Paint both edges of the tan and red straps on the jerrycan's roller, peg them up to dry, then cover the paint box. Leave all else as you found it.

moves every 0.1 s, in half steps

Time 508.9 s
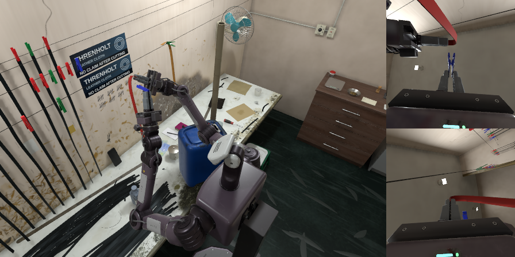C543 R442649485444437446474575439002e527748495 L457654465491419558447454428010e448773384

hold
hold
hold
R503502494 L501502496
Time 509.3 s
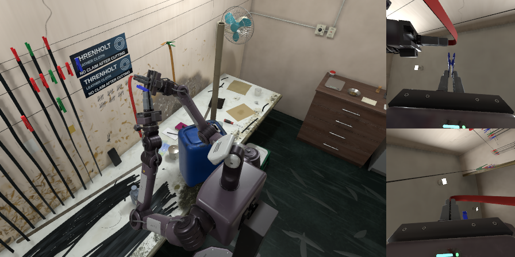C543 R442649485444437446474575439002e527748495 L457654465491419558447454428010e448773384

R501502494
hold
hold
hold
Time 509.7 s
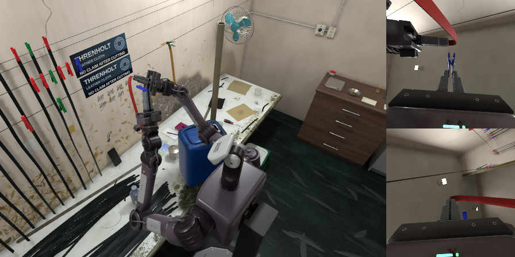C543 R442649484444437446474575439002e527748495 L456654465491419558447454428010e448773384

hold
hold
hold
hold
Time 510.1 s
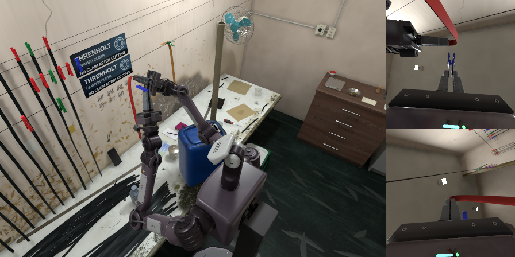C543 R442649484444437446474575439002e527748495 L457654465491419558447454428010e448773384

hold
hold
hold
hold
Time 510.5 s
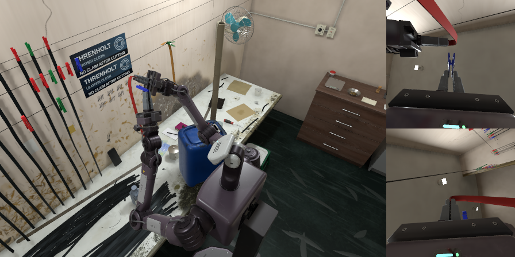C543 R442649484444437446474575439002e527748495 L457654465491419558447454428010e448773384

hold
hold
hold
hold
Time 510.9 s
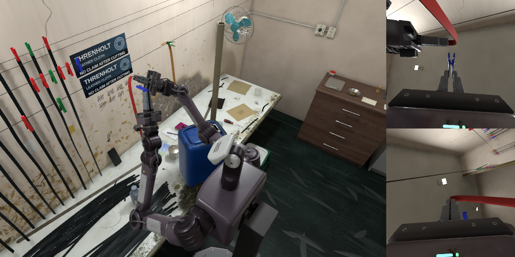C543 R442649484444437446474575439002e527748495 L457654465491419558447455428010e448773384

hold
hold
hold
hold
